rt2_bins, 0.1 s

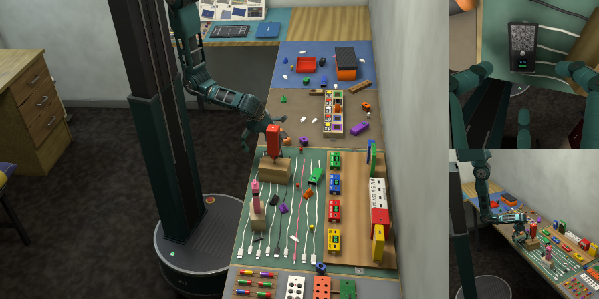R 336 -14 59, 0 0 -100, -3 -100 0, 94, tips 0 -55 152, 48 28 152, -48 28 152. Base. Camera 935 -1291 1148, -41 68 -61, 89 44 -10

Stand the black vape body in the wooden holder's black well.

0 128 128 128 128 128 128 92 128 128 128 128 128 128 128 128 128 128 128 128
